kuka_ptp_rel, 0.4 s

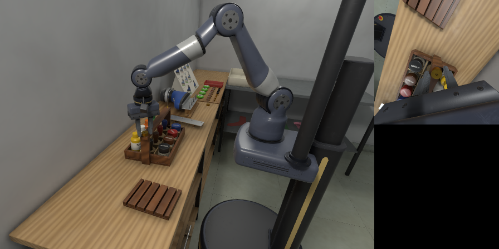R joints -30 47 72 0 61 -111, 515 260 158, 0 -1 -100, 64 77 -1, 35. Torso joints 544. Base. Camera 121 884 564, 29 -84 -45, -93 -35 5

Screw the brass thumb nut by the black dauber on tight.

PTP_REL {A1 0.14, A2 0.15, A3 -0.24, A4 0.33, A5 0.37, A6 -36.68}
